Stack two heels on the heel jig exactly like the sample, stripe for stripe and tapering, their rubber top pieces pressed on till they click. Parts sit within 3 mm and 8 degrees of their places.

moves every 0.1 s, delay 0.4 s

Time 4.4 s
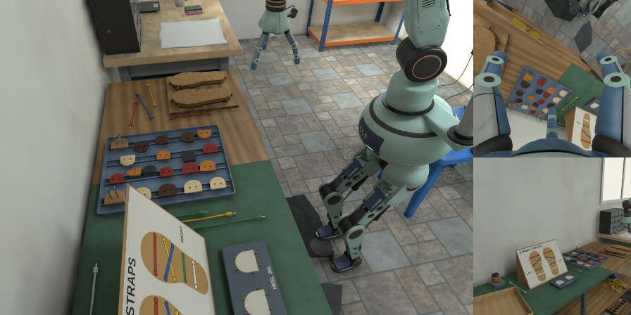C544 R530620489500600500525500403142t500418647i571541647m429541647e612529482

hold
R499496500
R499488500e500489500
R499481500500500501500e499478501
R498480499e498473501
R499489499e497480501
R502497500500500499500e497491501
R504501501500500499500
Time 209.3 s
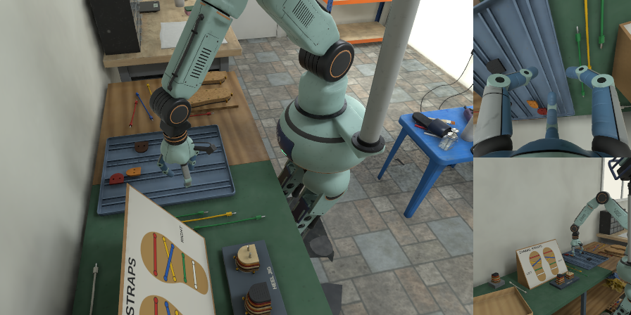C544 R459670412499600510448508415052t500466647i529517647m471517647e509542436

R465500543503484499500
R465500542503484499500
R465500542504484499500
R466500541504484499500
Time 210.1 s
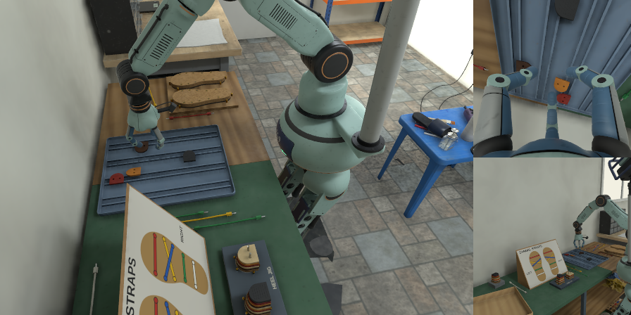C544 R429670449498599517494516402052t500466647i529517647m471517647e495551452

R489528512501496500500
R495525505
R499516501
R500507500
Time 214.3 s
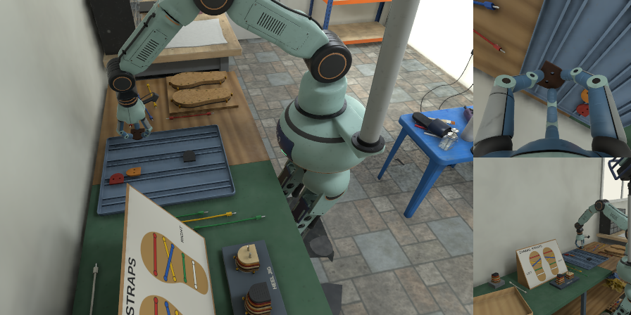C544 R417671463493598520515520403033t500476646i522512646m479512646e491555458

R535499457497516501500t500517492m521488488
R536500457497516502500
R536500457497517501500
R535500457497517501500
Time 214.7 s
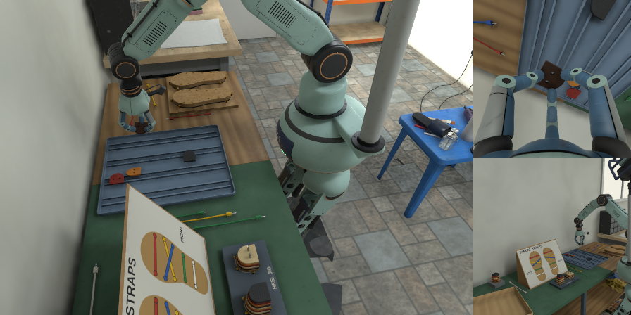C544 R428661449495598517497517402033t500476646i522512646m479512646e499545452

R535501457496517501500
R536500457496517501500
R536500457497516500500
R535500457497516500500
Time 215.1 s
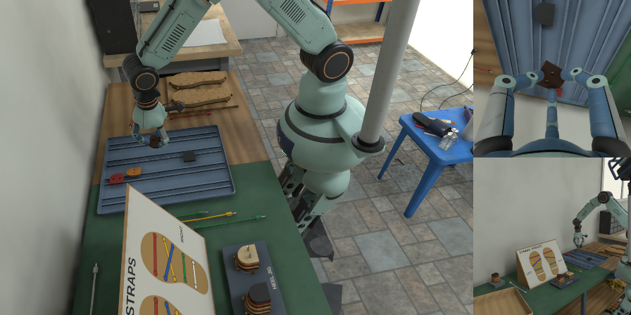C544 R443661431496599515472513405033t500476646i522512646m479512646e507540444

R535500457497517501500
R535500457497517501500
R536500456496517500500
R535500457496516500500
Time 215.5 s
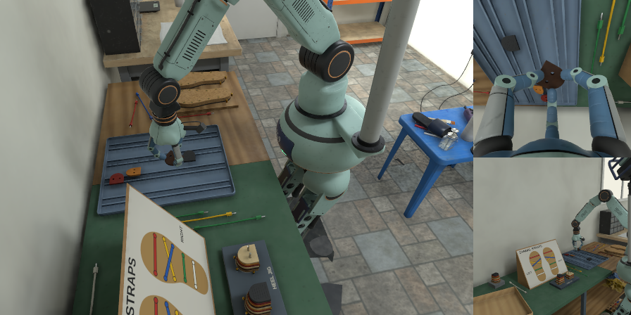C544 R459661412497599512450509414033t500476646i522512646m479512646e514537437

R536500456497517500500
R535500457497517499500
R535500457497517499500
R535500457497516500500
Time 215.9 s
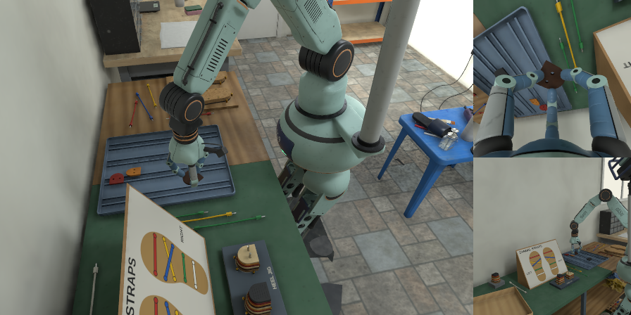C544 R476661391498600508427503432033t500476646i522512646m479512646e521536429

R535500457497516500500
R534501458497516499500
R533503460497516499500
R527506466497513499500
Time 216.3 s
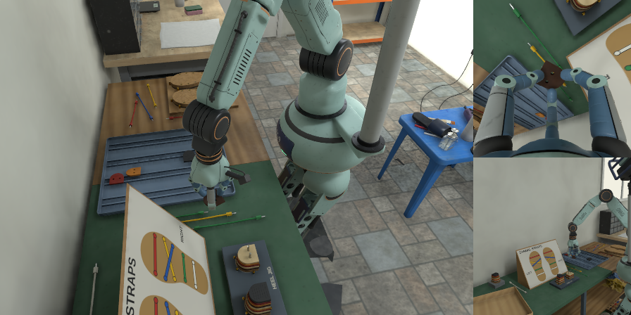C544 R490661374499600505414502449033t500476646i522512646m479512646e527537421

R520509475498509499500
R511511486499506499500t500514494i480489490m518489491
R504511495t500511495i484492492m515492493
R500507499
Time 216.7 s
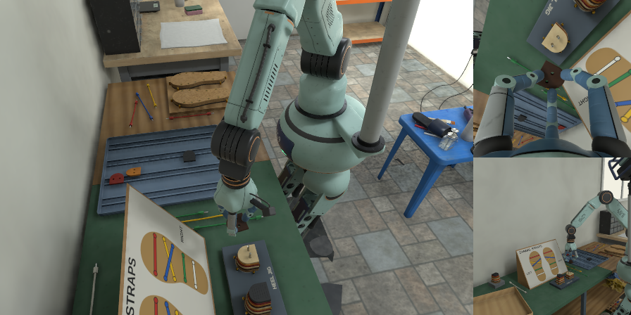C544 R504662357500600502404500471033t500476646i522512646m479512646e532541413

hold
hold
hold
hold
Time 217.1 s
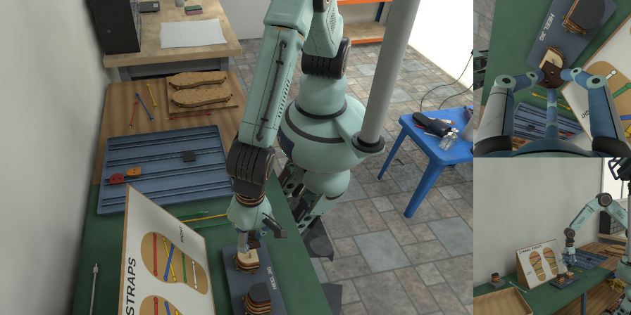C544 R509666351501600501403501478033t500476645i522512646m479512646e533544409

R500506501499501501500
R500513501498502501500
R500518500
R499518500
R500515500
